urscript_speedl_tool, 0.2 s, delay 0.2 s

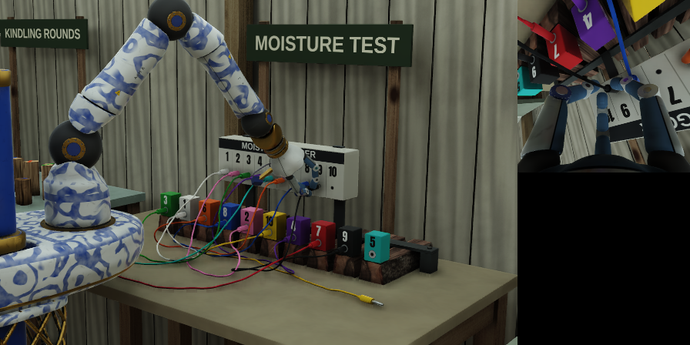R 128 384 1905, 52 72 46, 10 -59 80, 16, tips 0 -15 146, 18 10 146, -12 4 144. Base. Camera 1364, 0 18 98, 100 -1 0

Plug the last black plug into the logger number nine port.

speedl(in_tool([0.004, -0.006, -0.008, -0.45, -0.02, 0.24]), a=5)
rq_move(220)
set_thumb([0.000, -0.005, 0.000])
set_index([0.000, 0.000, 0.000])
set_middle([-0.003, 0.007, 0.002])
set_base([0.000, 0.000, 0.00])
